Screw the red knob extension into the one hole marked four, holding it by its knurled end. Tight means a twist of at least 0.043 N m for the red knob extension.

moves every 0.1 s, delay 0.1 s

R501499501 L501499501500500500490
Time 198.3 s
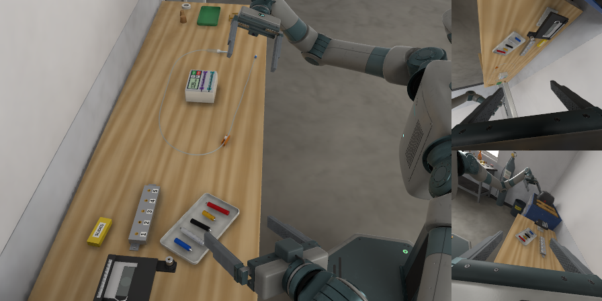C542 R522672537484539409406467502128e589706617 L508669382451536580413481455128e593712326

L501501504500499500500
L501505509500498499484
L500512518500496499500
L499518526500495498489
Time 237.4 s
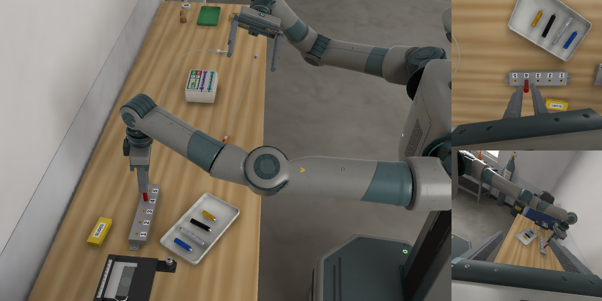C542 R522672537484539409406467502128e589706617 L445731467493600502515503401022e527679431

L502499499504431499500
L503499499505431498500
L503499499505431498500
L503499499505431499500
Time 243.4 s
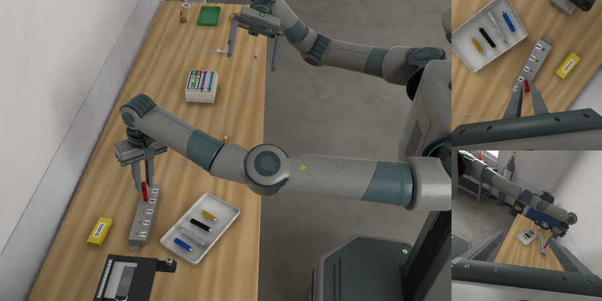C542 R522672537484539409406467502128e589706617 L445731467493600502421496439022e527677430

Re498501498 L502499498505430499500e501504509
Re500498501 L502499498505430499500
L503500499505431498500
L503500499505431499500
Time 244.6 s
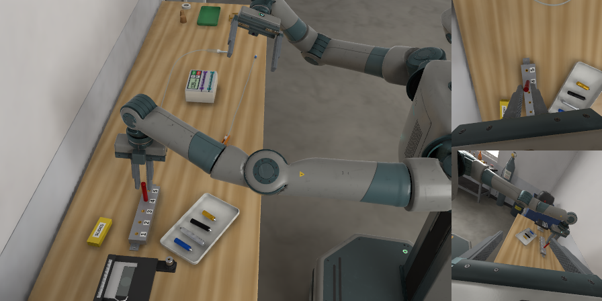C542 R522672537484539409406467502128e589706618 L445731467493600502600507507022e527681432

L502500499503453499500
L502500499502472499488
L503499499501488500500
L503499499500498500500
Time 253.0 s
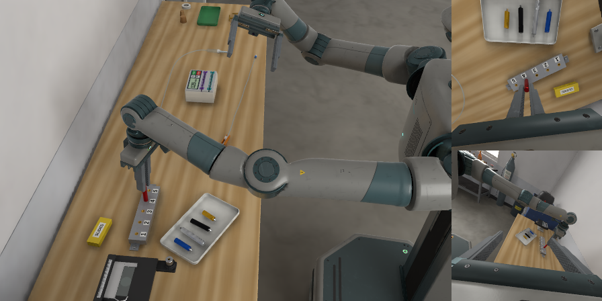C542 R522672537484539409406467502128e590706618 L445731467492600503451498413013e526679429

L504499498494568501500
L503499498494568502500
L503499498494568502500
L503499498495569502500
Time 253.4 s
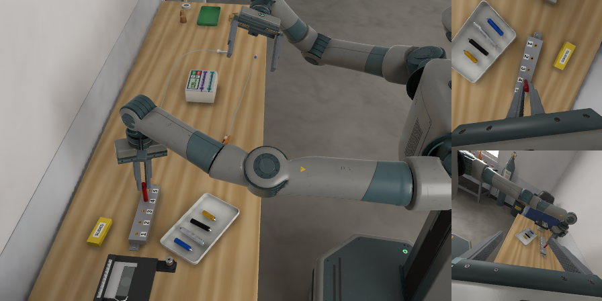C542 R522672537484539409406467502128e590706618 L445731467493600503406494468013e526678429

L503499498495569502500
L503499498495568502500
L503499498495568502500e500499507
L503499498495568501500
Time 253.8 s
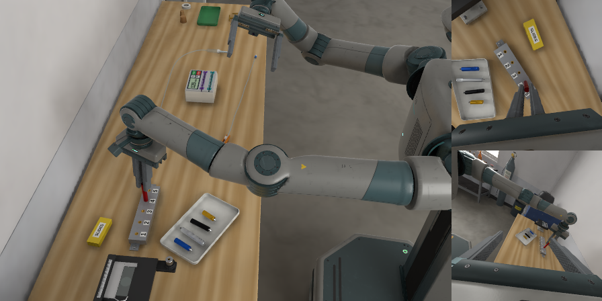C542 R522672537484539409406467502128e590706618 L445732467493600503418493557014e526676429

L503499498495569501500
L503499498495569502500
L503499498495562502500
L503498498497540501500
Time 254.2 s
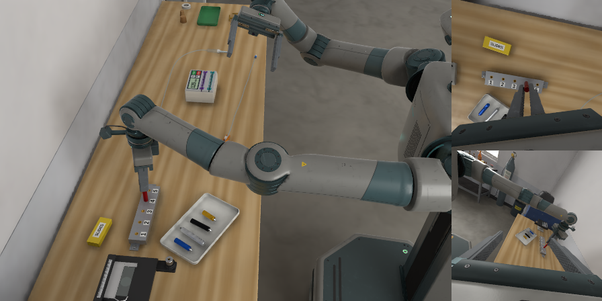C542 R522672537484538409406467502128e589706618 L445732467493600502487497599013e526676429

L503498498498519500500
hold
hold
hold
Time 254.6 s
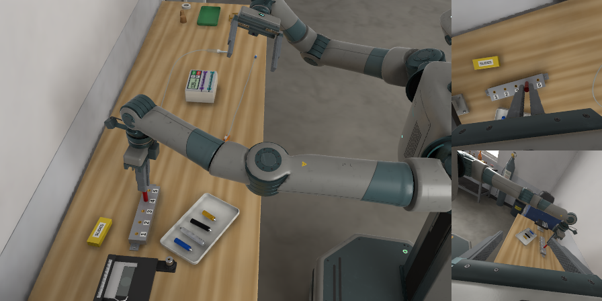C542 R522672537484539409406467502128e589706618 L445732467493600502522500597013e526676429

L503498498501483500510
L503498498503465500509
L503499498504447499500
L502500498505438499500
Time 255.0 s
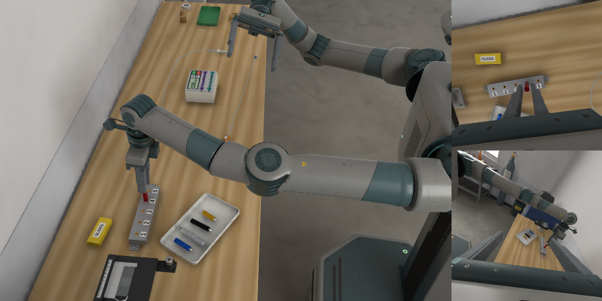C542 R522672537484539409406467502128e589706618 L445731467493600502505499600022e526676429

L502500499505433499500
L502499499505431499500
L502499499505431499500
L503499499505431499500
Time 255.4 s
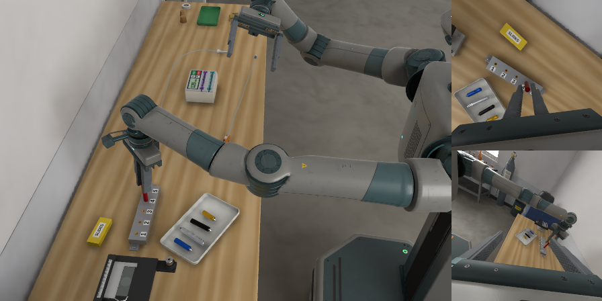C542 R522672537484539409406467502128e589706618 L445731467493600502433494574022e526676429

L503499499505431499500
L502499499505431499500
L502499499505431499500
L502499499505431499500
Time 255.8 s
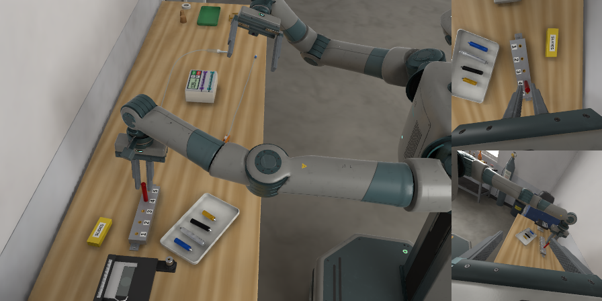C542 R522672537484539409406467502128e589706618 L445731467493600501400493498022e526676429

L503499499505430499500
Re498501498 L503499499505430499500e501503510
L502499499505431499500
L502500499505431499500
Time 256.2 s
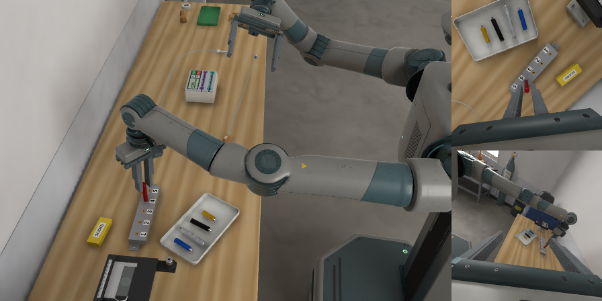C542 R522672537484539409406467502128e589706617 L445731467493600501436497423022e526677430

L502500498505431499500
L503499498505431499500
L503499498505431499500
L502499499505431499500
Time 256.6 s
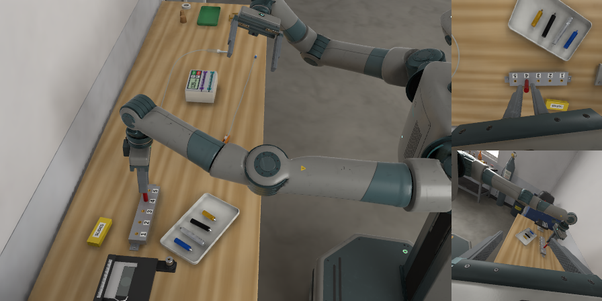C542 R522672537484539409406467502128e589706617 L445731467493600502515503401022e527678430

L502499499505431499500
L502499499505431499500
L503499499505431498500
L502499499505430498500
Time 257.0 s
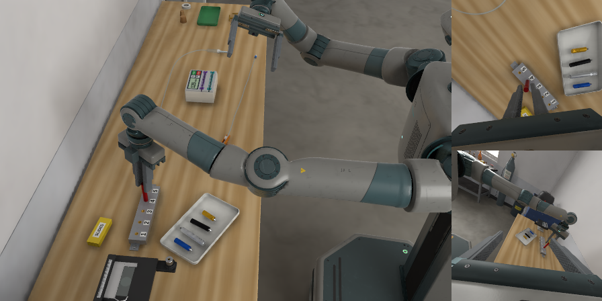C542 R522672537484539409406467502128e589706617 L445731467493600502584507446022e527679430

Re498500498 L502499499504431498500e501502512
L502499499504433499500
L503500499504437499500
L503500499503453499500
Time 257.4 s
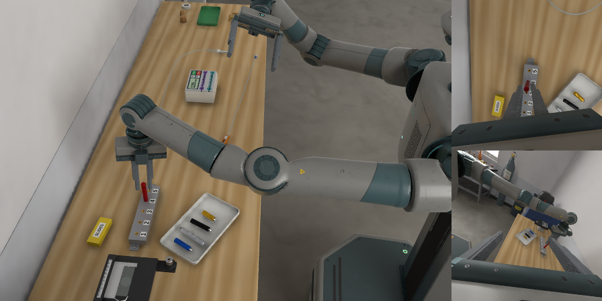C542 R522672537484539409406467502128e589706617 L445731467493600502596506527022e527680432

L503499499502472499488
L502499499501488500500
hold
hold
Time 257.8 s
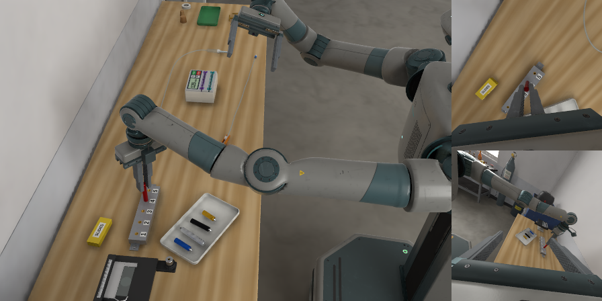C542 R522672537484539409406467502128e589706617 L445732467493600502576504565013e527681432

L502499499500502500496
L502499499499522501500
L502499499497545501500
L503499499496563502500
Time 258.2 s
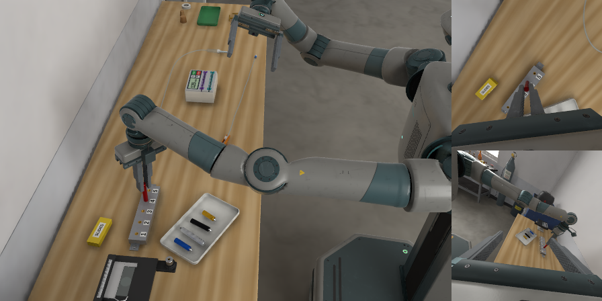C542 R522672537484539409406467502128e589706617 L445732467494600502579504561013e527680432

L503499499495569502500
L503499499495569502500
L503499499495569502500
L503499499495568502500
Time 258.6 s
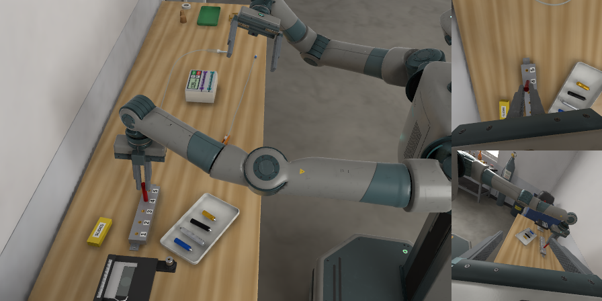C542 R522672537484539409406467502128e589706617 L445732467494600502599507486013e527679431

L504499499496568501500
L504499499496567501500
L504499499496567501500
L504499499496568501500
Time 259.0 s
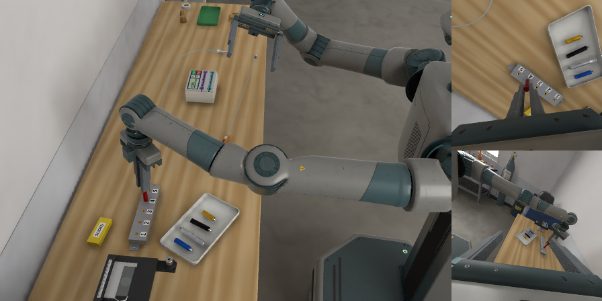C542 R522672537484539409406467502128e589706617 L445732467493600502556505417013e527678431

L505499498496568501500
L505499498495568501500
L505499498495569501500
L504499498495570500500
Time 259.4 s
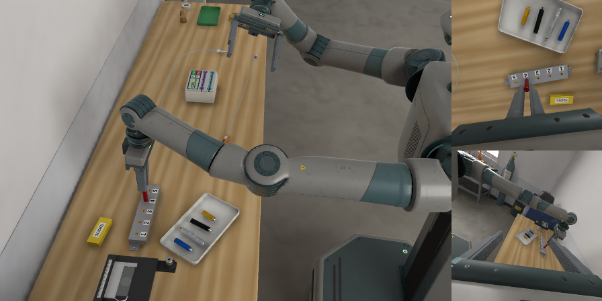C542 R522672537484539409406467502128e589706617 L445732467493600502477500403013e526677429

Re498501498 L504499498495571500500e501499510
L504499497494571501500
L504499497494571502500
L504499497494571502500
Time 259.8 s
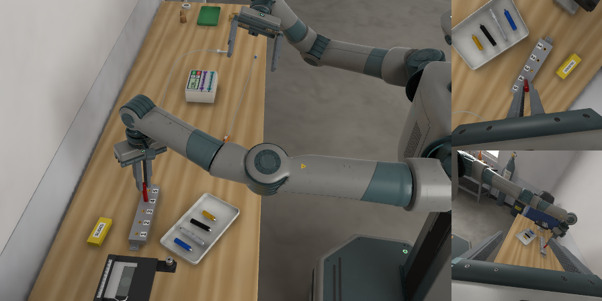C542 R522672537484539409406467502128e589706617 L445732467493600502411495455013e527677430

L504499497495571501500
L503499497495570501500
L503499497495569501500
L503499497495568502500
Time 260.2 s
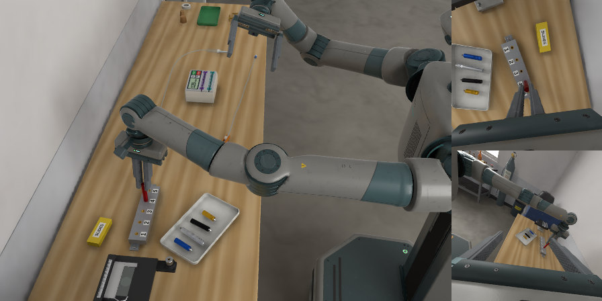C542 R522672537484539409406467502128e589706617 L445732467493600502408493539013e526676430

L503499497495567502500
L503499497495567501500
L503499497495567501500
L503499498496561501500
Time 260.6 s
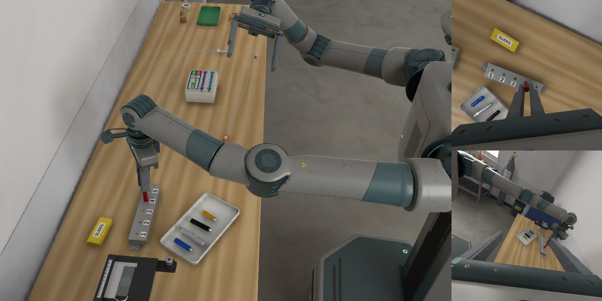C542 R522672537484539409406467502128e589706617 L445732467493600502467496594013e526676428

L503499498497540501500
hold
L503499498499505500500
hold
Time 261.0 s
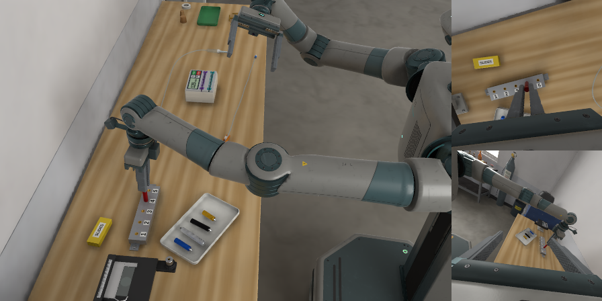C542 R522672537484539409406467502128e589706617 L445732467493600502522500598013e526675428

hold
hold
L503499498501483499510
L503499498503465499509
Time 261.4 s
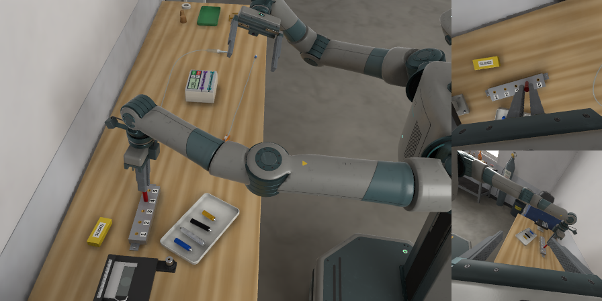C542 R522672537484539409406467502128e589706617 L445732467493600502523500597013e526675428

L502499498504447499500
L502499499505438499500
L502499499505433499500e501505506
L503499499505431499500
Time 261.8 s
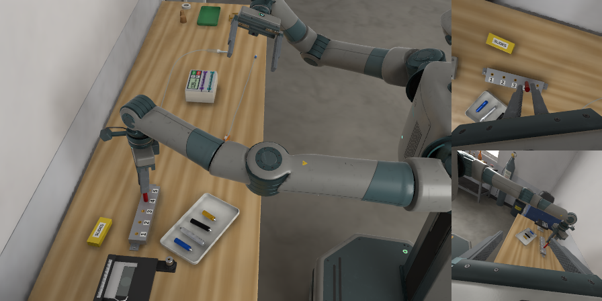C542 R522672537484539409406467502128e589706617 L445732467493600502469496595022e526675429

L502500499505431499500
L502499499505431499500
L502499499505431499500
L502499499505431499500
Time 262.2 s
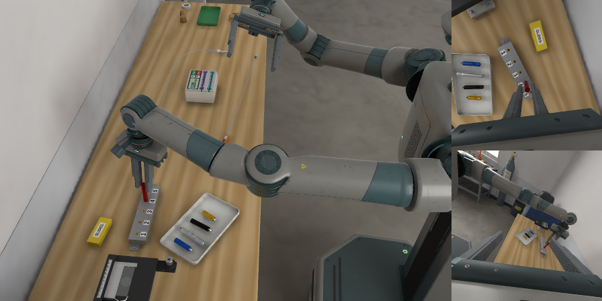C542 R522672537484539409406467502128e589706617 L445732467493600502405493530022e526677429

L502499498505431499500
L502499499505431499500
L502499499505431499500
L503499499505431499500
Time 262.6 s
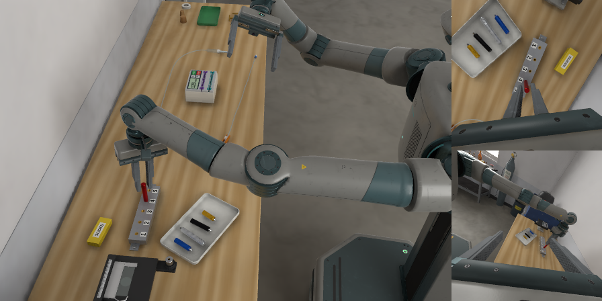C542 R522672537484539409406467502128e589706617 L445732467493600502415495448022e526677429

L503499499505431499500
Re497500498 L503499498505431499500e501505507
L502500499505431499500
L502500499505431499500
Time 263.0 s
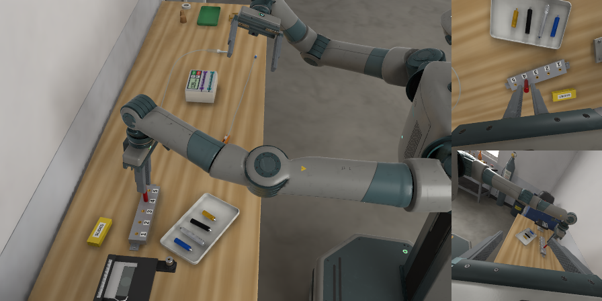C542 R522672537484539409406467502128e589706617 L445731467493600502472500404022e526678429

L502499499505430499500
L502498498504430499500
L502499498505431499500
L502499499505431499500
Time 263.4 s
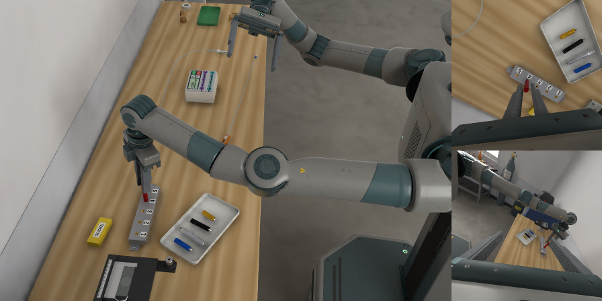C542 R522672537484539409406467502128e589707617 L445732467493600501563505422022e527679430

L503499499505431499500
L503499499505431499500
L503499499505431499500
L502500498505433499500
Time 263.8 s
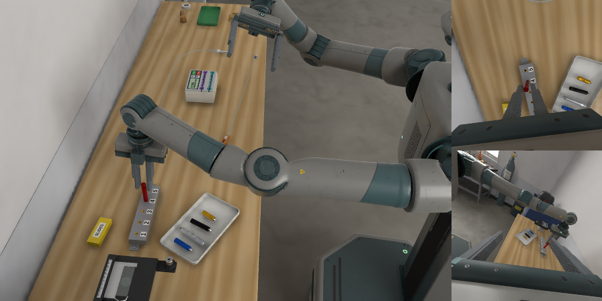C542 R522672537484539409406467502128e589707617 L445731467493600502599507485022e527680431

L502500499505437499500
L502499499503453499500
L503499499502472499478
L503499499501488500500
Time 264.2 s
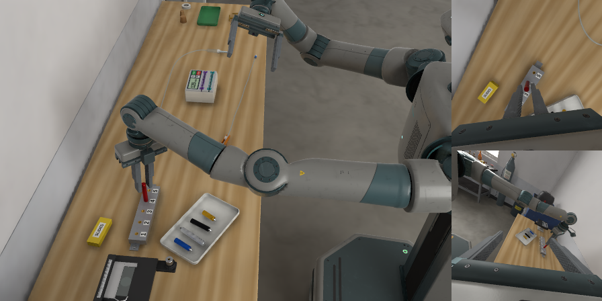C542 R522672537484539409406467502128e589707617 L445732467493600502579505561022e527680431

hold
L503499499500499500500
L503499498500503500500
L502499499498522500500
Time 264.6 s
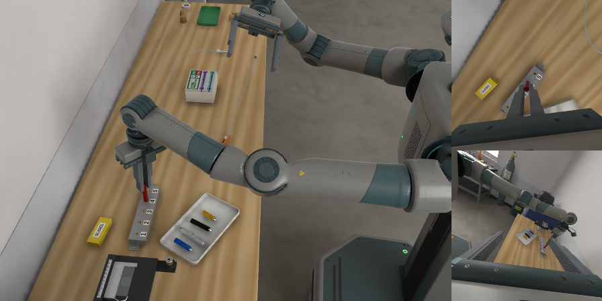C542 R522672537484539409406467502128e589707617 L445732467493600502575504566013e527680431

L502499498496545501500
L503499498495563502500e501498506
L503499499495570502500
L503499499495571502500
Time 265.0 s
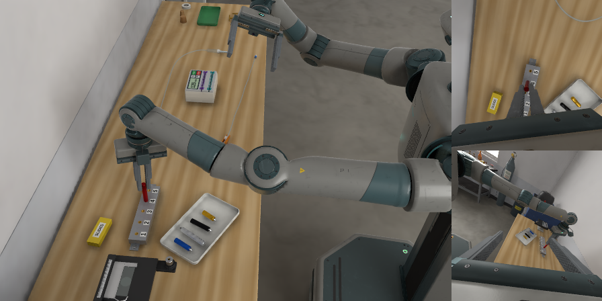C542 R522672537484539409406467502128e589707617 L445732467494600502598505518013e527679432

L503499499494571503500
L503499499495572503500
L503499499495572502500
L503499499495572501500
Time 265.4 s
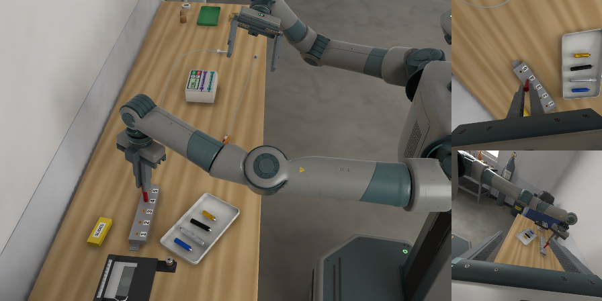C542 R522672537484539409406467502128e589706617 L445732467493600501577506436013e527679431

L504499499495571501500
L504499498496572501500
L504499498496572501500
L504499498496572501500
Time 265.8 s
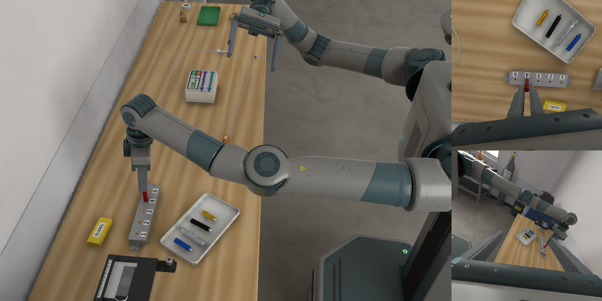C542 R522672537484539409406467502128e589706617 L445732467492600501512502401013e527678430

L504499498495571501500
L504499498494570501500e500500507
L504499497494569501500
L504499497494569502500
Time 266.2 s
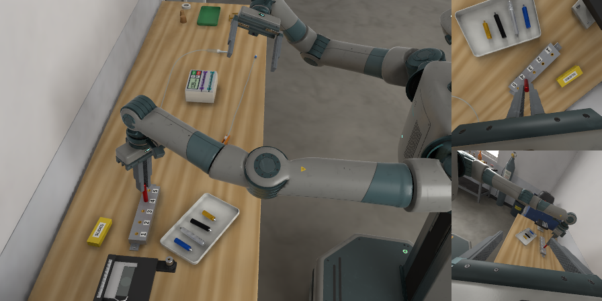C542 R522672537484539409406467502128e589706617 L445732467493600503425496434013e526678428

L504499497494568502500
L503499497494568502500
L503499497494568502500
L503499498494568502500
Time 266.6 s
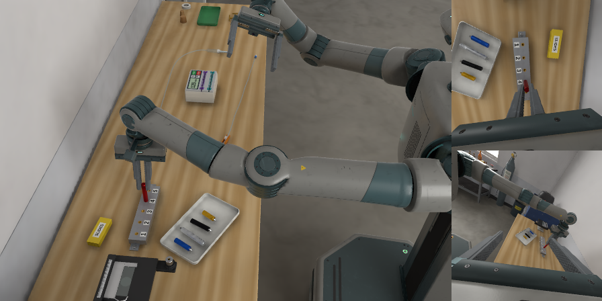C542 R522672537484539409406467502128e589706617 L445732467493600503401493511013e526677429

L503499498494569502500
L503499499495569502500
L504499499495569502500
L503499498496568502500
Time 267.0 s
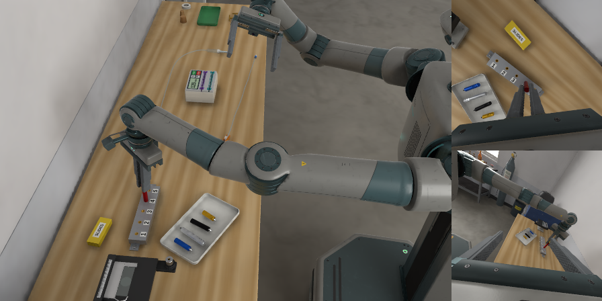C542 R522672537484539409406467502128e589706617 L445732467493600502441495581013e526676430

L503499497496568502500
L502499497496560501500
L502499498497539501500
L502499498
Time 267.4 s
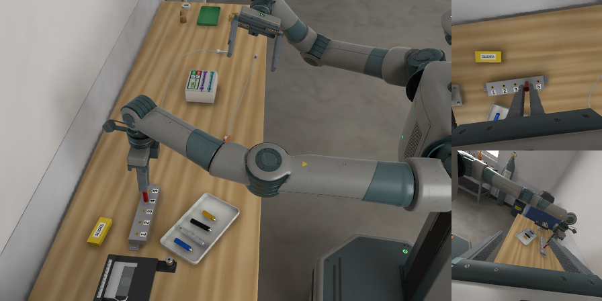C542 R522672537484539409406467502128e589706617 L445732467493600502508498600013e526675428

hold
hold
hold
L502499498500501500513
hold
